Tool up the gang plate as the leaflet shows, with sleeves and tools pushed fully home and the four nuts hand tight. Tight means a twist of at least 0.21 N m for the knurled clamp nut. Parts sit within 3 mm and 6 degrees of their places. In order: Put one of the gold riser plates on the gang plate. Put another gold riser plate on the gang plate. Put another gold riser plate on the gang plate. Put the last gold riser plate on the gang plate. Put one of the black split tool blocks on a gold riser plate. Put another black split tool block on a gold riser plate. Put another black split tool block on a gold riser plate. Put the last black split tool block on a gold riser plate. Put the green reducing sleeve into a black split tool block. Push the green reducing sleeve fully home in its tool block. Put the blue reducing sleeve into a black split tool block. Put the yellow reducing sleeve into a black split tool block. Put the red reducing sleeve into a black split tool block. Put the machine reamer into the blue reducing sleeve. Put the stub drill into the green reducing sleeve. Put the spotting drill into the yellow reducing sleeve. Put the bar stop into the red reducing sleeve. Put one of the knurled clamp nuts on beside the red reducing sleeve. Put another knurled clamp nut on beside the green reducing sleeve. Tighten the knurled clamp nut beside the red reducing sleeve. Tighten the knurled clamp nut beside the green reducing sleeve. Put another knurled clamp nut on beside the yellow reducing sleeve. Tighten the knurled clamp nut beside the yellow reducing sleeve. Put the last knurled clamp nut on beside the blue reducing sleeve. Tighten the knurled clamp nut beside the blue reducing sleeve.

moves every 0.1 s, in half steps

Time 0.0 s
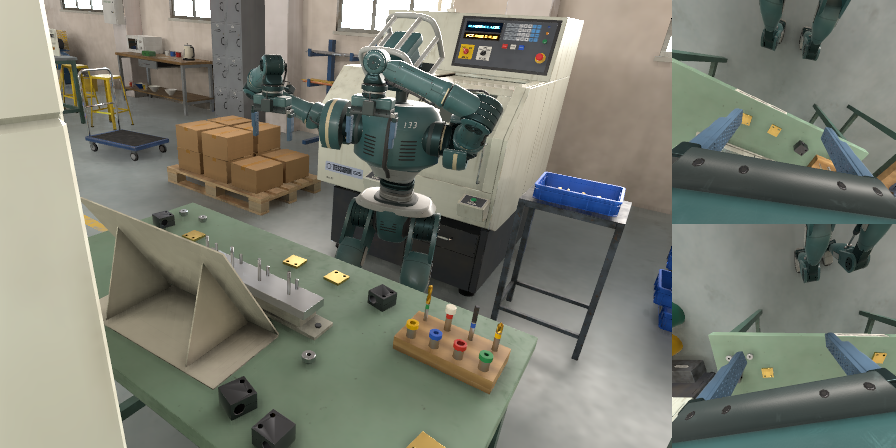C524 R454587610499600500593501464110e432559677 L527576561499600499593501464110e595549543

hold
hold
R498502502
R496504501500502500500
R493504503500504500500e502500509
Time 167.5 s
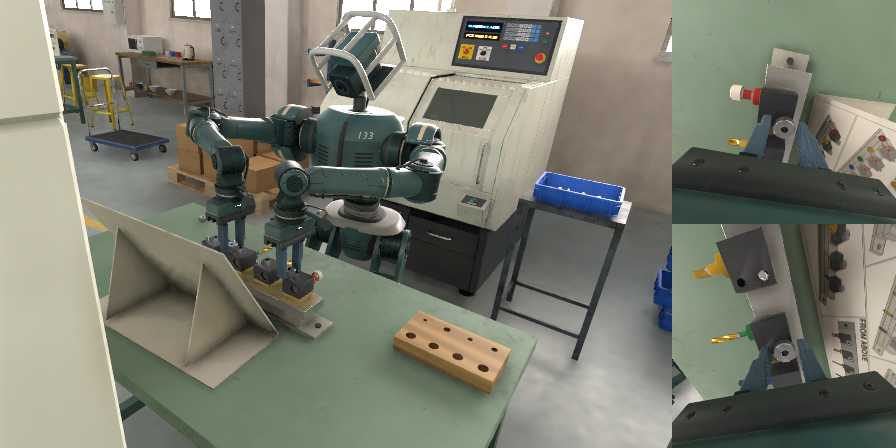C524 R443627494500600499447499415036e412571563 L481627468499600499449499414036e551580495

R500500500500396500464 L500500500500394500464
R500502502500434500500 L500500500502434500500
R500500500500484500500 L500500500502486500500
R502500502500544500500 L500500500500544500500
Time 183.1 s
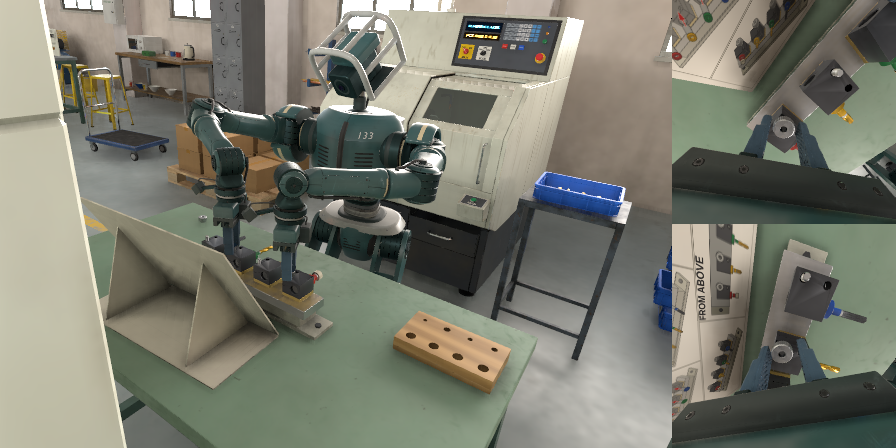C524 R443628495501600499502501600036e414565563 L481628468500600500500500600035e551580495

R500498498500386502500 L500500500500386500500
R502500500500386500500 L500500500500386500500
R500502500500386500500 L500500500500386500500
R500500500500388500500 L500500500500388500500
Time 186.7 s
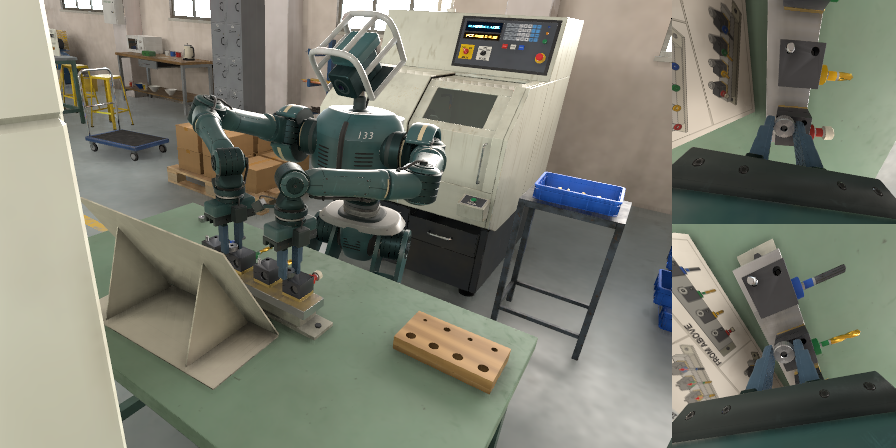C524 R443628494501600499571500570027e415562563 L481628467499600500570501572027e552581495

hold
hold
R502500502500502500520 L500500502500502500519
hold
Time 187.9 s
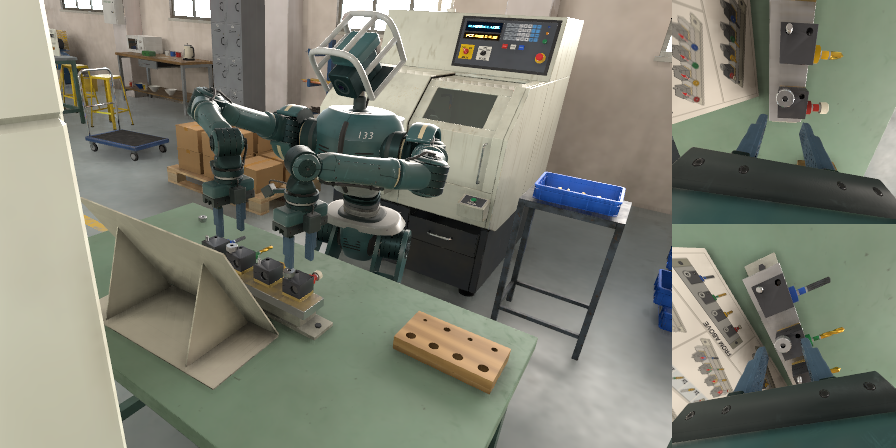C524 R441617498501600499569500572047e413557567 L489616462499600499571501571046e556575494

R453498597500438500500 L594430434
R446512614500426500500 L598434433
R445518618502420500500 L596440433
R445524620502418500500 L584456441500500498500
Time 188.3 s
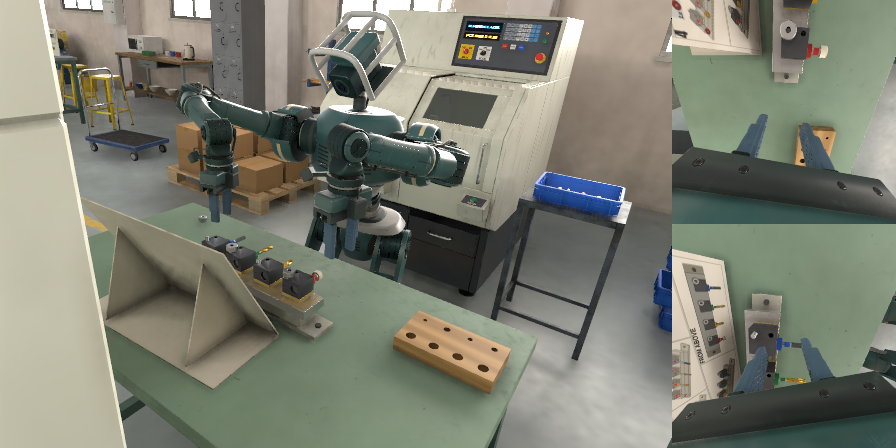C524 R432618518501600498531501595047e399559589 L508603449499600500571501571046e566568494

R445528620502418500500 L565472455
R443530618502418500500 L535488476
R445532618502418500500 L510496492
R445536618502418500500
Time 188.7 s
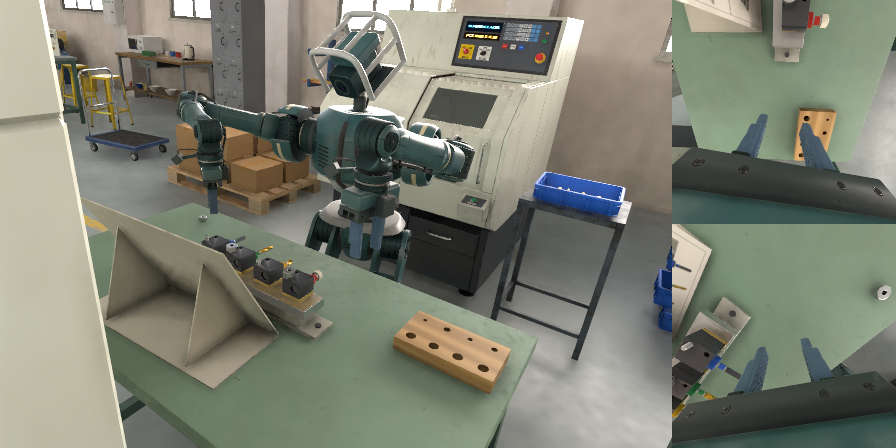C524 R420624544501600499469502595047e390570616 L520598441499600500571500571046e567566494

R443538618502418500500
R446540616502418500500
R446542614500418502500
R446548612500418502500e556574626
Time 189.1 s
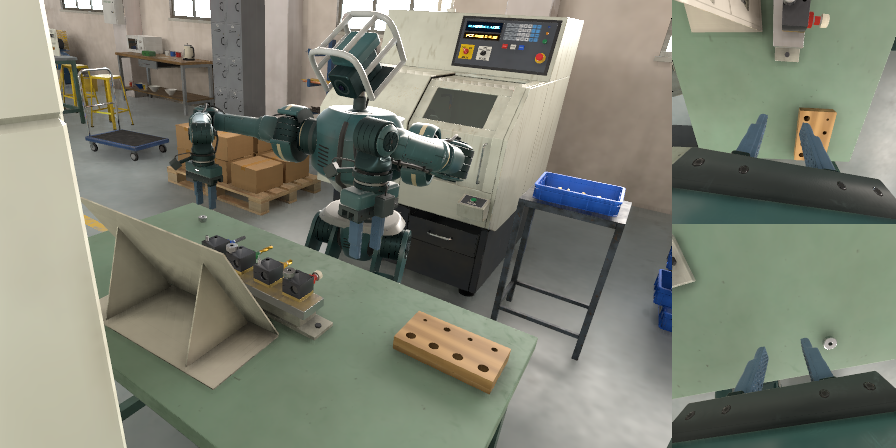C524 R407634573501600498415502553047e394586647 L519598441500600500571500571046e567566494

R450552607502424500500e565570612
R460550584502442500500e558550580
R473542556502462500500e541528550
R487526528502482502500e522514524
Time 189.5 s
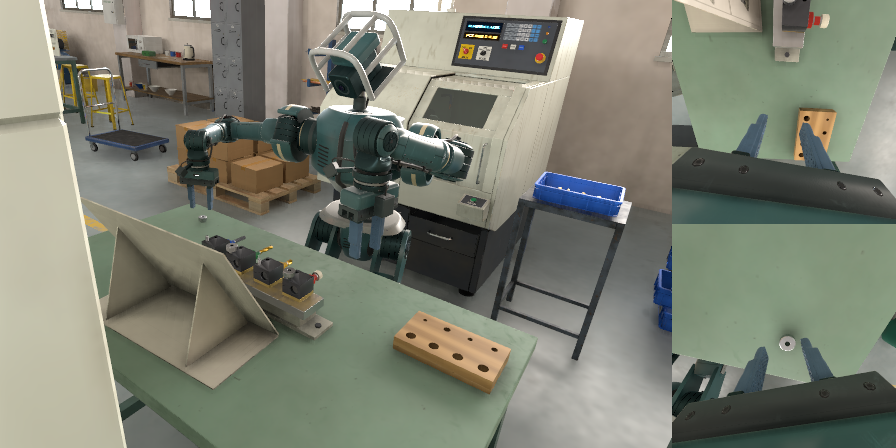C524 R399644591501600499401502511047e407597665 L519598441500600500571500571046e567566494

R494508509
hold
R500500500
hold
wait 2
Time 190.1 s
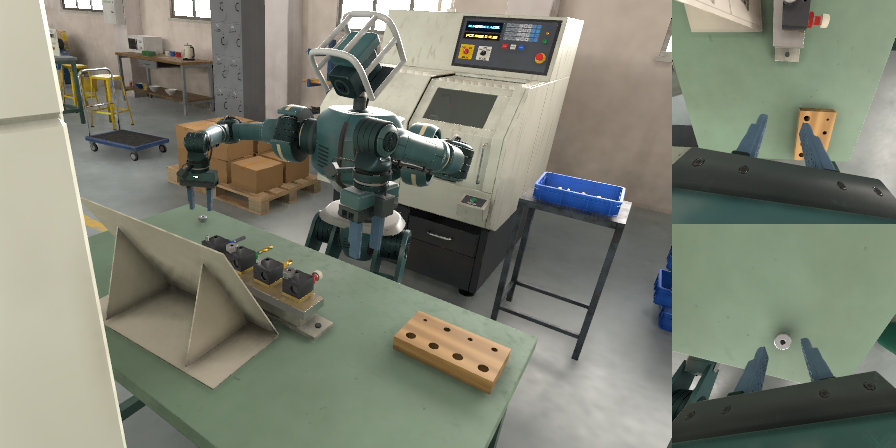C524 R398645592500600499400501509047e407598666 L519598441500600500571500571046e567566494

R500500498
hold
hold
hold
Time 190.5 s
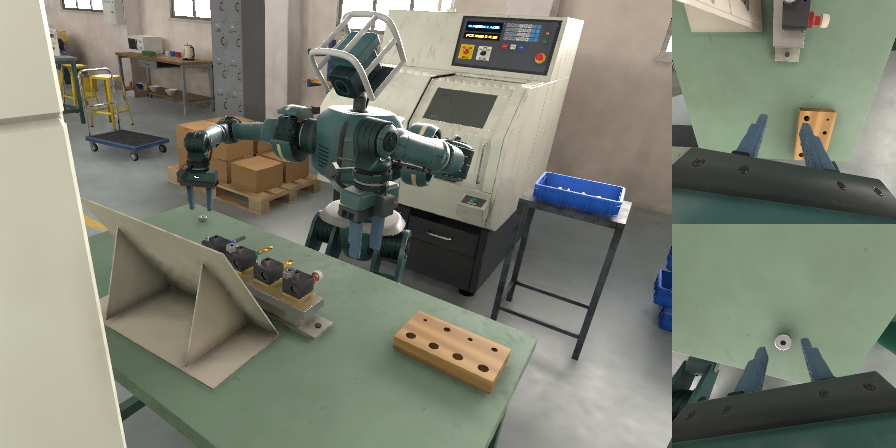C524 R398645592500600499400501509047e407597666 L519598441500600500571500571046e567566494

R502522502500500498500
R505542505
R505546505
R504538503
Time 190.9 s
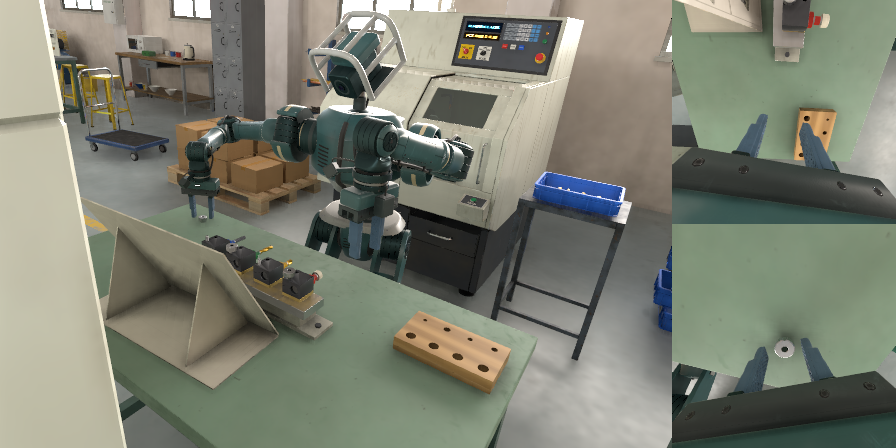C524 R399653593501600499400501509047e408597667 L519598441500600500571500571046e567566494

R500522502
R498506500500500500500
R500500500
R500500500500500500467
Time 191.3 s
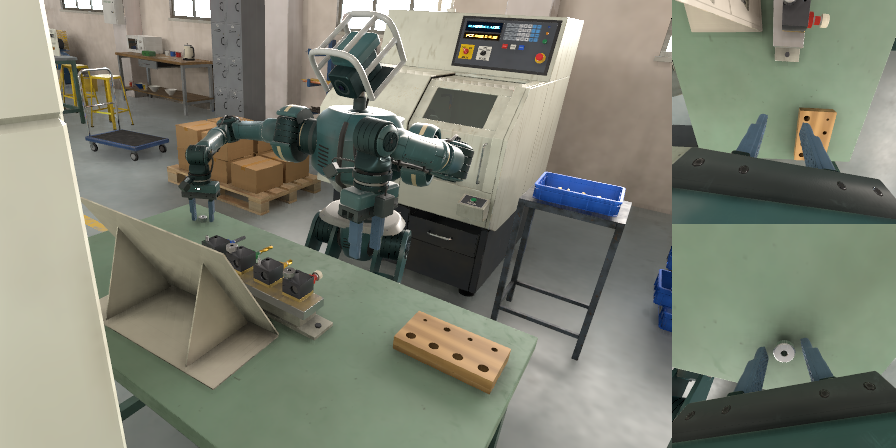C524 R399655593501600500400501509045e408596667 L519598441500600500571500571046e567566494

hold
R500502500
hold
hold
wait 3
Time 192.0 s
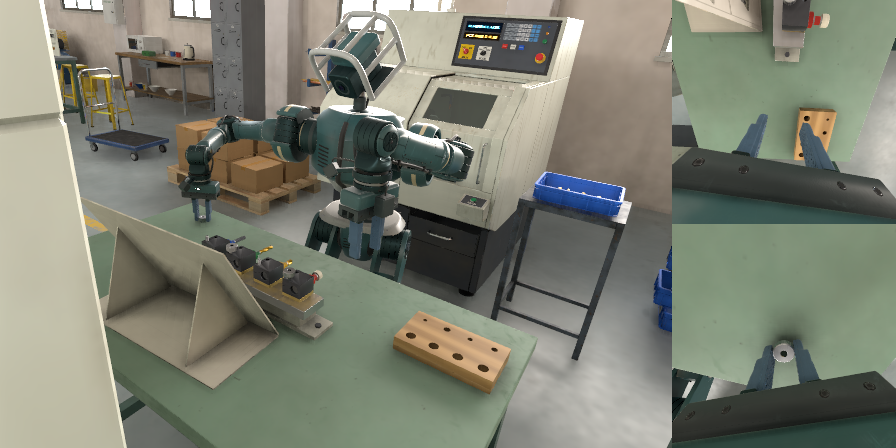C524 R399655593501600500400501509027e408596667 L519598441500600500571500571046e567566494

R503482494500498500500e497504493
R509464483500492500500e489504484
R525452456500474500500
R540450430500454500500
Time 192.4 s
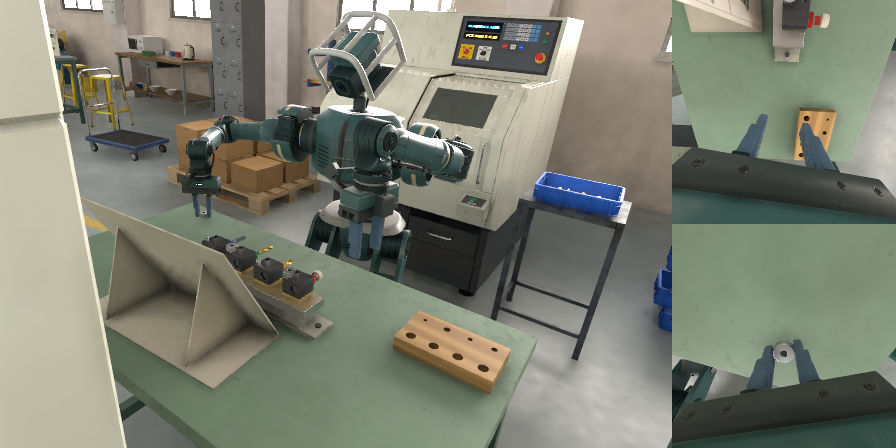C524 R401649588501600499400501500027e404596663 L519598441500600500571500571046e567566494

R551452410500436500500
R557456401500428500500
R560458397500428500500
R560462395498426498500e470424368
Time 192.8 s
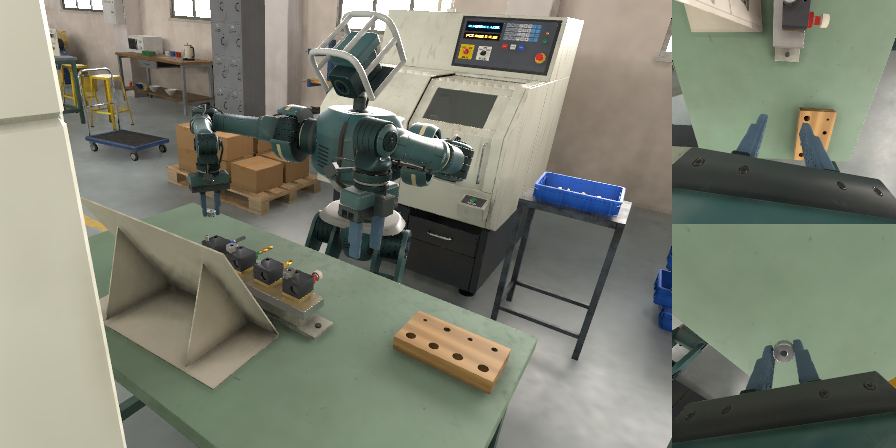C524 R413639567500600501413501450027e391582638 L519598441500600500571500571046e567566494

R559464393498426498500e487428365
R559464393498426500500
R561466391498426498500
R561468391498426498500
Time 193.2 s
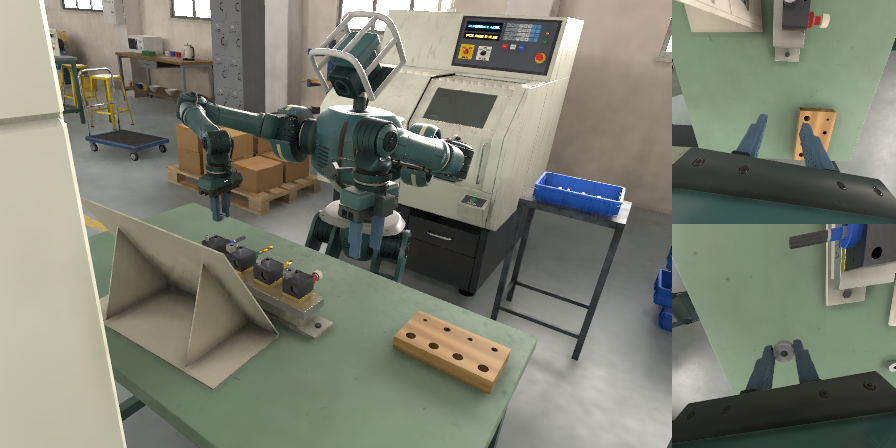C524 R425631546501600501448501415027e391568608 L519598441500600500571500571046e567566494

R561470391498426500500
R561472391498426500500e544474386
R559472389498426500500e553480392
R559474389498426500500e560490397
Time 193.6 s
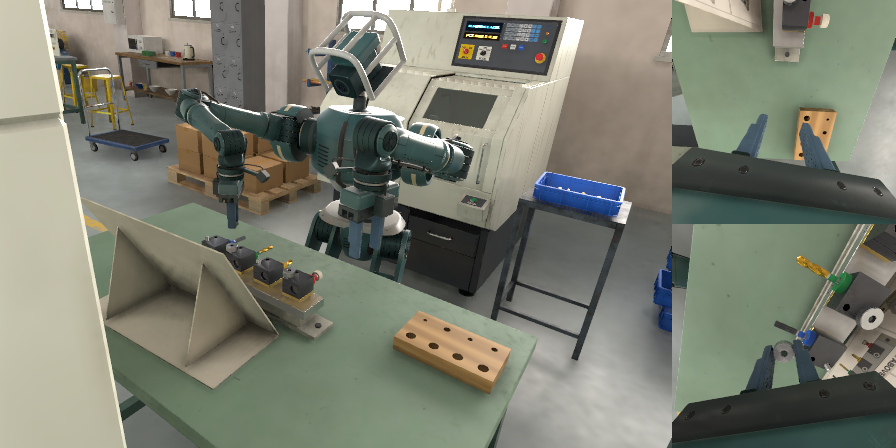C524 R438625522501600501502501400027e401562582 L519598441500600500571500571046e567566494

R559476389498426500500e567500401
R560478387498426500500e577504405
R559482389496426499500
R558488395496430499500
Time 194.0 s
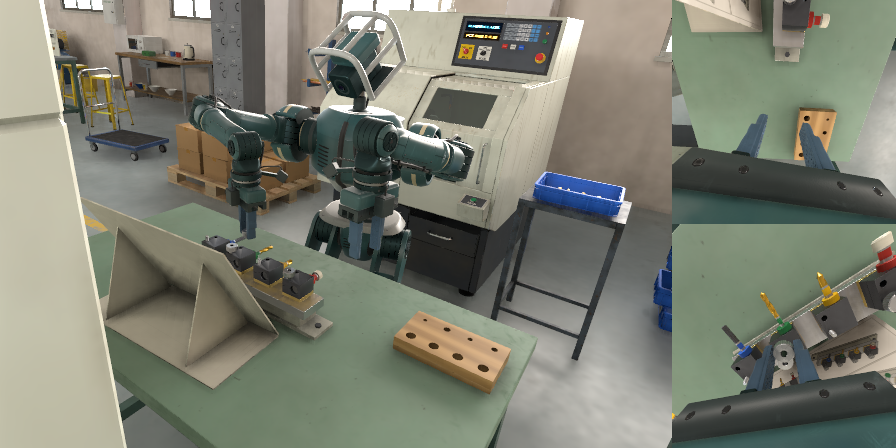C524 R453619495501600500561499421027e418563560 L519598441500600500571500571046e567566494

R547498413498448500500
R530508436498470502500
R513508466498486502500
R500502488
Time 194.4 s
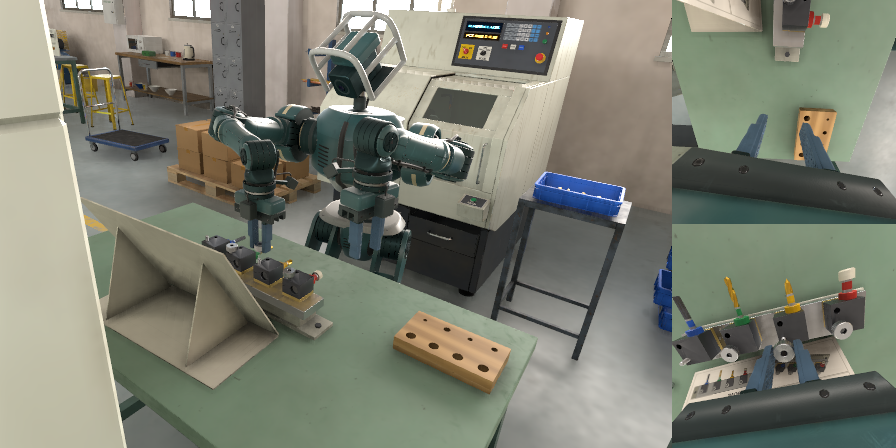C524 R461620481501600500580499441027e432567550 L519598441500600500571500571046e567566494

hold
hold
hold
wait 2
R496498499
